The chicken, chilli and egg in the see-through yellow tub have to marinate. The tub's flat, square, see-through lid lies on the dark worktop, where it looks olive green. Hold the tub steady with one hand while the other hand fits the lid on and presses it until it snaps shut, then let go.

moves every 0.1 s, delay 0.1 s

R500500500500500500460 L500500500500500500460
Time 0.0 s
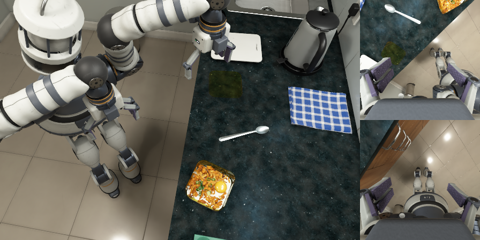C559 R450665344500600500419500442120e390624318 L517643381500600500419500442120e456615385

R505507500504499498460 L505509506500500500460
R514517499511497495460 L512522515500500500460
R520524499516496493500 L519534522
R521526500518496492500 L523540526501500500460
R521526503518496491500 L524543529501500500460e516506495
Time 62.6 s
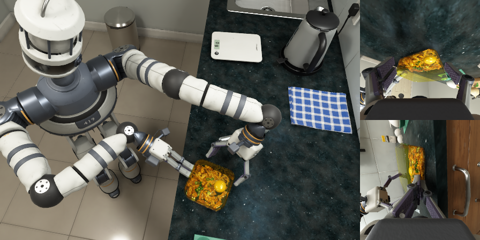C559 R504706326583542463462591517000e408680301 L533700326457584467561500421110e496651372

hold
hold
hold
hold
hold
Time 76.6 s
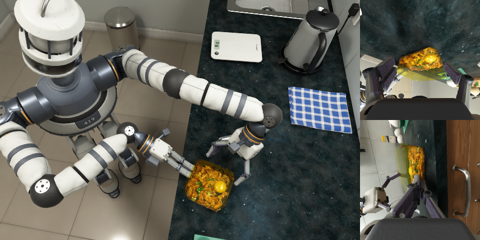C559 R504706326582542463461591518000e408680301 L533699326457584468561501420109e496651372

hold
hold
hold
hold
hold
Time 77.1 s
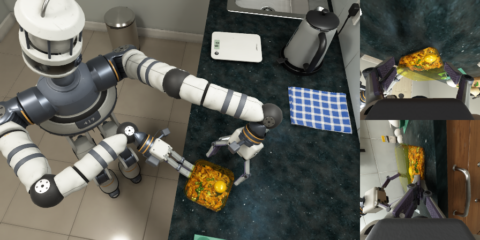C559 R504706326582542463461591518000e408680301 L533699326457584468561501420109e496651372

hold
hold
hold
hold
hold
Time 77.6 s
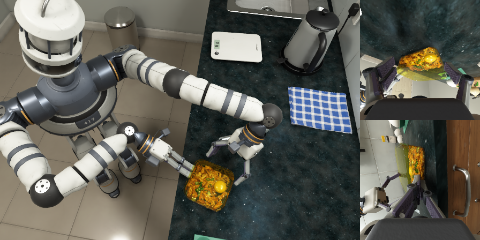C559 R504706326582542463461591518000e408680301 L533699326457584468561501420109e496651372

hold
hold
hold
hold
hold
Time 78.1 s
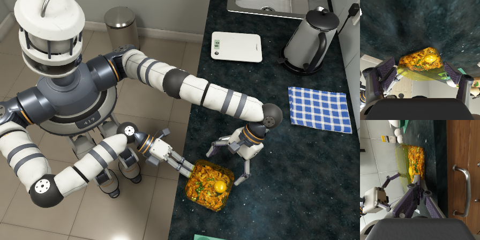C559 R504706326582542463461591518000e408680301 L533699326457584468561501420109e496651372

hold
hold
hold
hold
hold
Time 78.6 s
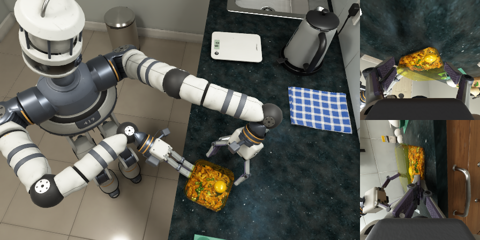C559 R504706326582542463461591518000e408680301 L533699326457584468561501420109e496651372

hold
hold
hold
hold
hold
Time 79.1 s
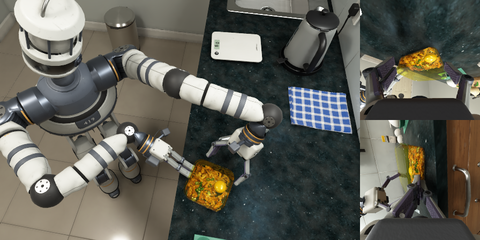C559 R504706326582542463461591518000e408680301 L533699326457584468561501420109e496651372

hold
hold
hold
hold
hold
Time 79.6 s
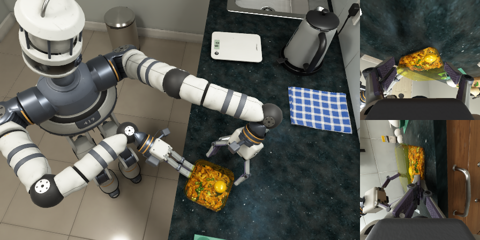C559 R504706326582542463461591518000e408680301 L533699326457584468561501420109e496651372

hold
hold
hold
hold
hold
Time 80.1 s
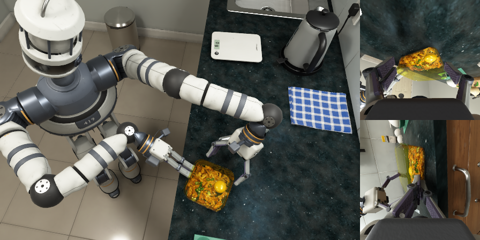C559 R504706326582542463461591518000e408680301 L533699326457584468561501420109e496651372

hold
hold
hold
hold
hold
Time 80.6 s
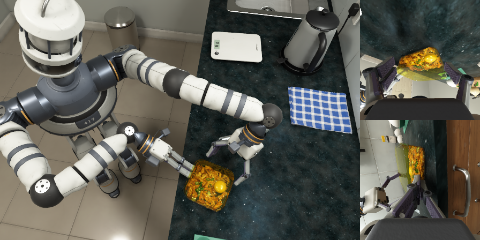C559 R504706326582542463461591518000e408680301 L533699326457584468561501420109e496651372

hold
hold
hold
R496500503
R493499506 L501500499
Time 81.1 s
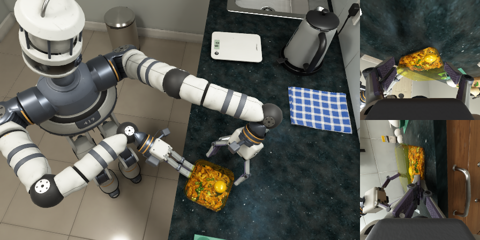C559 R504706326582542463461591518000e408680301 L533699326457584468561501420109e496651372

R495493507 L501502499
R500488506 L501505500
R503490504
R503496500e501502502 L499502500
R503499498 L498500500
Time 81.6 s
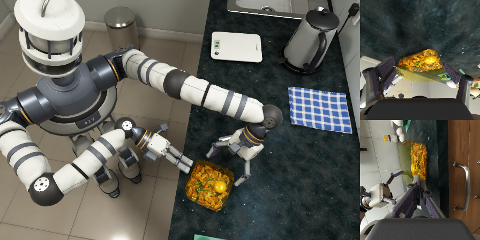C559 R503703329582542463461591518000e409678302 L533700326457584468561501420109e497652372

L498500501
R502501500 L498501501
R502500499 L498500501
hold
hold
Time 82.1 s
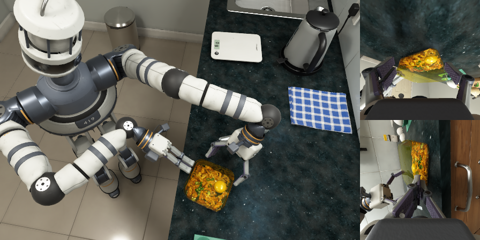C559 R504703329582542463461591518000e409679302 L533700326457584467561500421110e495650372

R502497499 L499498501
R502494499 L499495500
R502490498 L500492500
R502489498 L500491500
R503489498 L500492500
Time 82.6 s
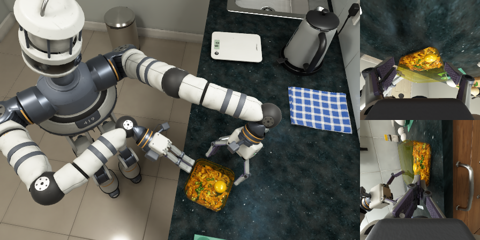C559 R504700328583542463461591517000e409677302 L533698326457584467561500421110e496650373

R502491499 L499493500
R502494499
hold
hold
hold
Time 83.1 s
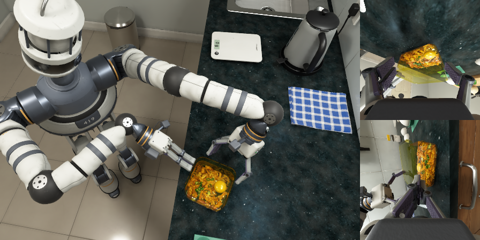C559 R504697328582543463461590518000e409675303 L533696326457584467561500421110e497650373

hold
R501502498501500499500 L499502500
R502504498 L499504500
R502506498502501499500 L499506500
R502506499502501499500 L498507500
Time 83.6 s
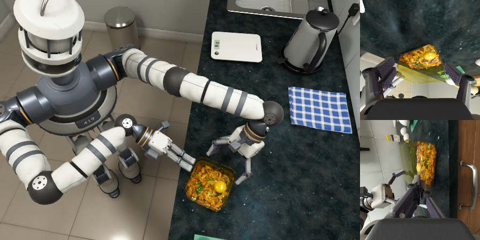C559 R505698328583542463462591518000e409676302 L533697325457584467561500421110e497650373

R501506499502501499500 L498507500
R502505498501500499500 L498507499
R502504498 L499505500
R502503498 L499504500
R501502499
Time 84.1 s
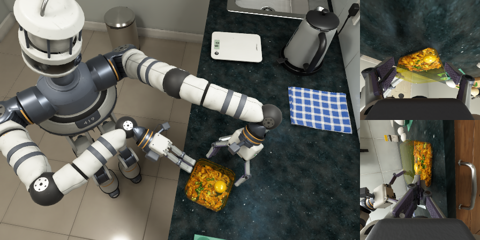C559 R505700328583542464463591521000e408678302 L533700325457584467561500421110e496651372

hold
hold
hold
hold
R501501498 L498501500
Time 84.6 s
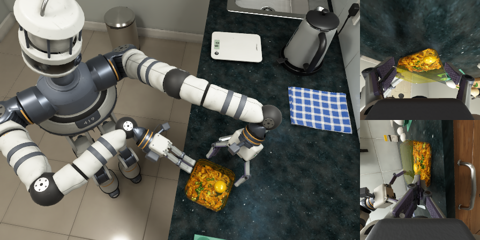C559 R505701328583542464463591521000e408678302 L533700325457584467561500421110e496651372

R501502498 L498502500
L498502500
R502502499
R502502499 L499502500
hold
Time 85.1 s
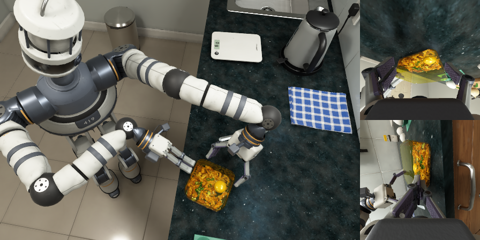C559 R505702328583542464463591521000e408678302 L533701325457584467561500421110e496651372

hold
hold
hold
hold
hold
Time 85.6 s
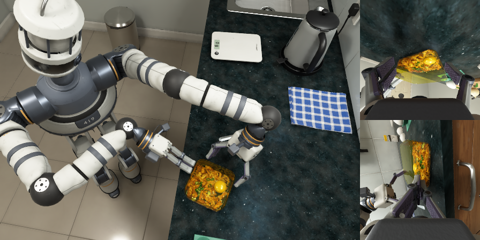C559 R505702328583542464463591521000e408679302 L533701325457584467561500421110e496652372

hold
hold
hold
hold
hold
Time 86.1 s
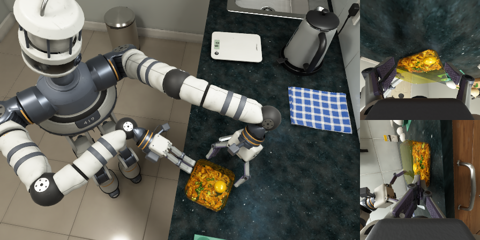C559 R505702328583542464463591521000e408679302 L533701325457584467561500421110e496652372

hold
hold
hold
hold
hold
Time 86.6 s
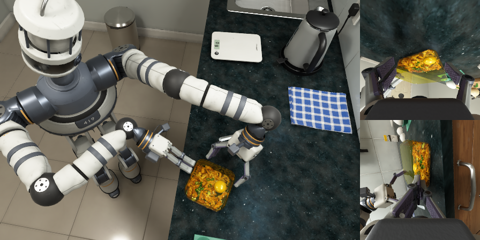C559 R505702328583542464463591521000e408679302 L533701325457584467561500421110e496652372

hold
hold
hold
hold
hold
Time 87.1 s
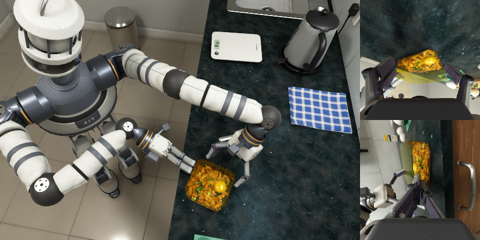C559 R505702328583542464463591521000e408679302 L533701325457584467561500421110e496652372

hold
hold
hold
hold
hold
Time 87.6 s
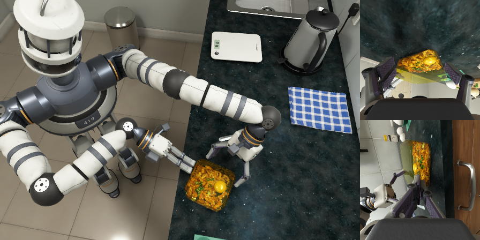C559 R505702328583542464463591521000e408679302 L533701325457584467561500421110e496652372

hold
hold
hold
hold
hold
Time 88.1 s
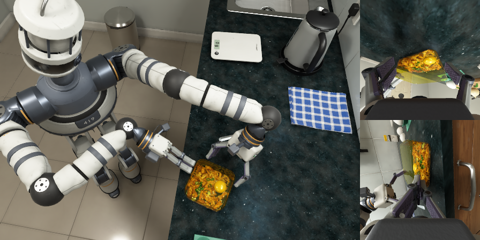C559 R505702328583542464463591521000e408679302 L533701325457584467561500421110e496652372

hold
hold
hold
R500501499 L499500500
R499500499 L500500500
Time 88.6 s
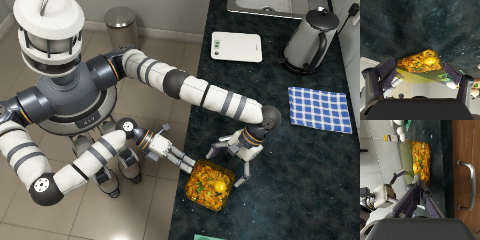C559 R505702328583542464463591521000e408679302 L533701325457584467561500421110e496652372

R498499500 L502500501
R497495501 L504501502
R499482501499497501500 L504506502
R504472498499495501500 L502512501
R516476485498493501500 L500515500
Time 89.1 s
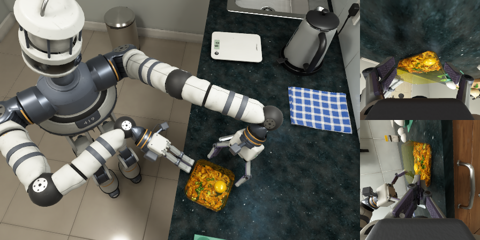C559 R504697328584542465462591519000e407674301 L534703326457584468561501420109e498654373

R527488472498493501500e496497497 L499514499
R532498467499494500500 L498509498
R530504472499495500500 L496504497e494501494
R521507481 L496500497
R512508489 L496500498
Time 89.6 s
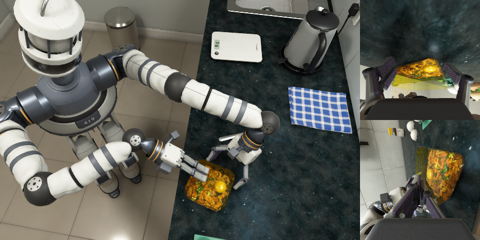C559 R517693316586543473459590513000e408674302 L533707325457584467561500420109e496654370

R505507496 L497500499
R502506499 L498500499
R501505500 L499500499
R500504500
L499500500
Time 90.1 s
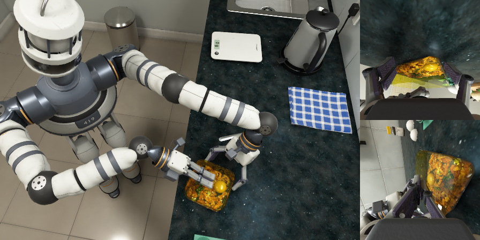C559 R520696314586542473459591512000e408676302 L532707324457584468561500420109e495654370

L499500500
hold
hold
hold
hold
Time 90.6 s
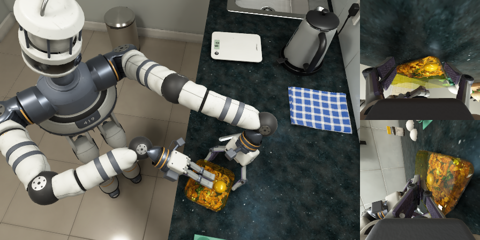C559 R519696314587542473460591512000e408676302 L532707324457584468560501420109e495654370

hold
hold
hold
hold
hold
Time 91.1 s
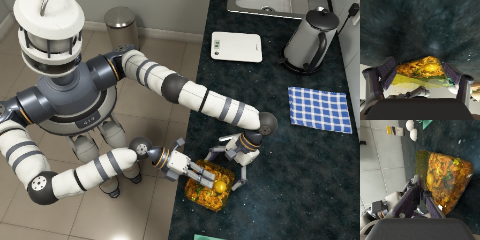C559 R519696314587542473460591512000e408676302 L532707324457584468560501420109e495654370

hold
hold
hold
hold
hold
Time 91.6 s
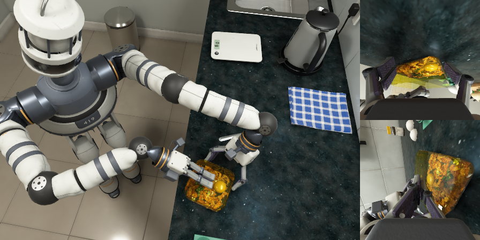C559 R519696314587542473460591512000e408676302 L532707324457584468561501420109e495654370

hold
hold
hold
hold
hold
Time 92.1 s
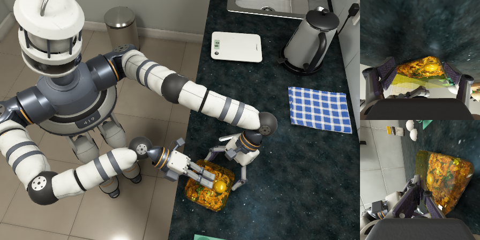C559 R519696314587542473460591512000e408676302 L532707324457584468560501420109e495654370

hold
hold
hold
hold
hold
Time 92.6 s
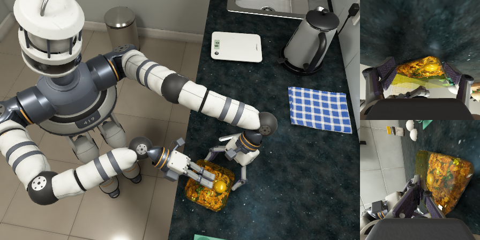C559 R519696314587542473460591512000e408676302 L532707324457584468560500420109e495654370

hold
hold
hold
hold
hold
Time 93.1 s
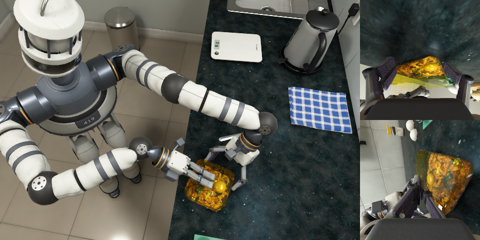C559 R519696314587542473460591512000e408676302 L532707324457584468560500420109e495654370

hold
hold
hold
hold
hold
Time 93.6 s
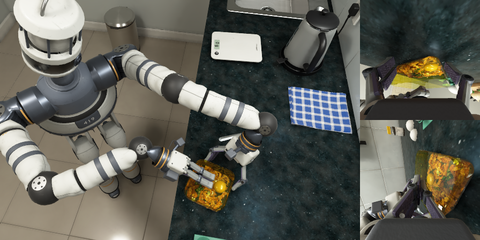C559 R519696314587542473460591512000e408676302 L532707324457584468560500420109e495654370

hold
hold
R500504500
R501506500 L499500499
R501508500
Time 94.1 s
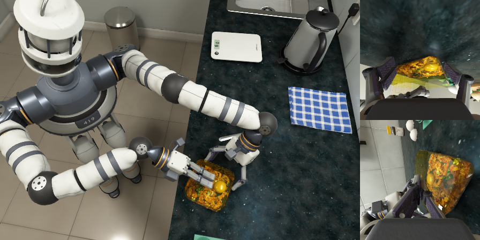C559 R519696314587542473460591512000e408676302 L532707324457584468561500420109e495654370

R501510501
R501512501
R502514501
R502516501
R502517501 L499500499
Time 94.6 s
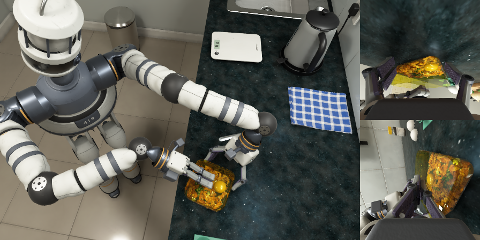C559 R519697314587540472462592512000e408677302 L532707324457584468561500421110e495654370

R502518501
R502519501
hold
R502519501
hold
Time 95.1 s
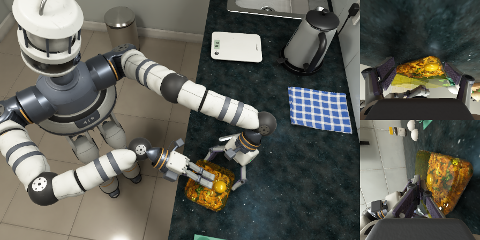C559 R519697314588539472463592511000e408678302 L532707324457584467561500421111e495654370

hold
hold
hold
hold
hold
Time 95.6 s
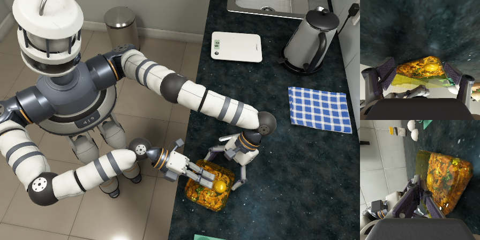C559 R519697314588538472463592511000e408678302 L532707324457584467561500421111e495654370

hold
hold
hold
hold
hold
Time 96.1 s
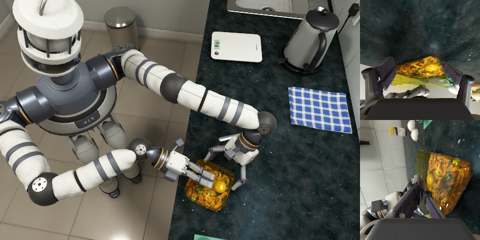C559 R519697314588538472463592511000e408678302 L532707324457584467561500421111e495654369

hold
hold
hold
hold
hold
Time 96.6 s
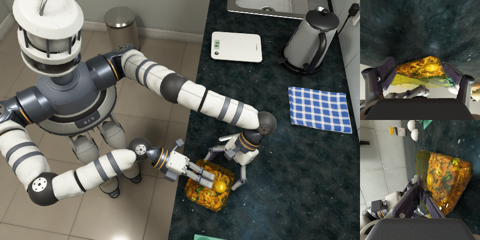C559 R519697314588538472463592511000e408678302 L532707324457584467561500421110e495654369

hold
hold
hold
hold
hold
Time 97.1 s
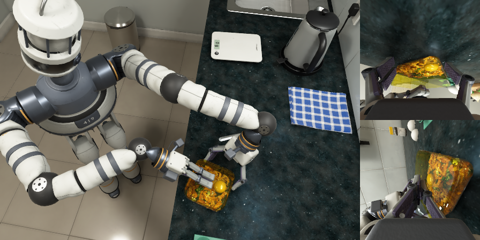C559 R519697314588539472463592511000e408678302 L532707324457584468561501421110e495654369

hold
hold
R503519501
hold
hold
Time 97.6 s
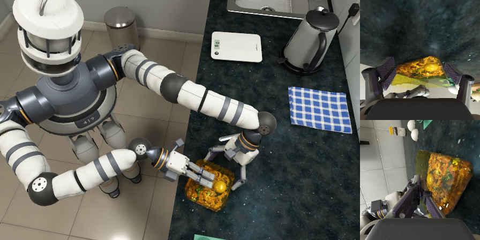C559 R519697314588539472463592511000e408677302 L532707324457584468561501421110e495654369

hold
hold
hold
hold
hold
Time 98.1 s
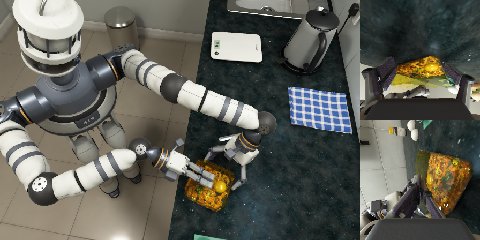C559 R519697314588539472463592511000e408677302 L532707324457584468561501421110e495654369

hold
hold
hold
hold
hold
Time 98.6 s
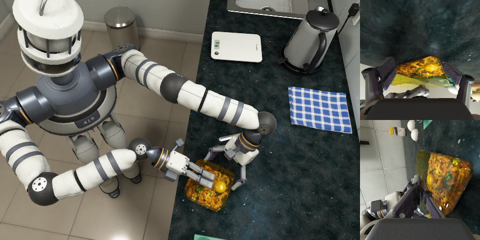C559 R519697314588539472463592511000e408677302 L532707324457584468561501421110e495654369

hold
hold
hold
hold
hold
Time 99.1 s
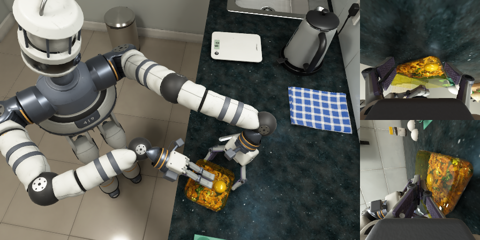C559 R519697314588539472463592511000e408677302 L532707324457584468561501421110e495654370

hold
hold
hold
hold
hold
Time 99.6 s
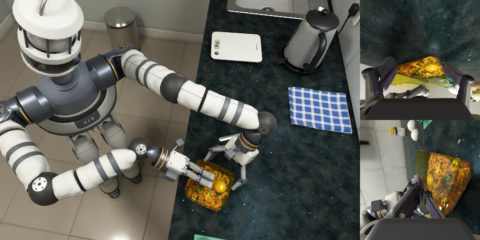C559 R519697315588539472463592511000e408677302 L532707324457584468561501421110e495654370

hold
hold
hold
hold
hold
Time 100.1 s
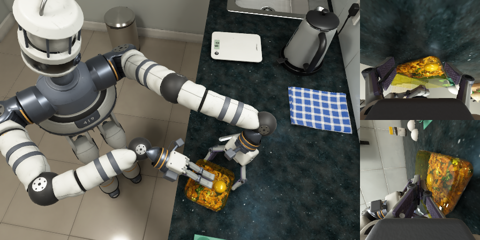C559 R519697315588539472463592511000e408677302 L532707324457584468561501421110e495654370

hold
hold
hold
hold
hold
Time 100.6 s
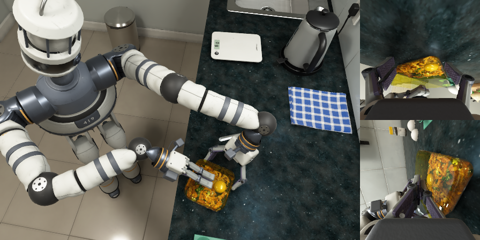C559 R519697315588539472463592511000e408677302 L532707324457584468561501421110e495654370

hold
hold
hold
hold
hold
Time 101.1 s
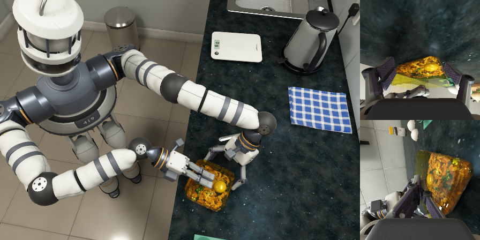C559 R519697315588539472463592511000e408677302 L532707324457584468561501421110e495654370

hold
hold
hold
hold
hold
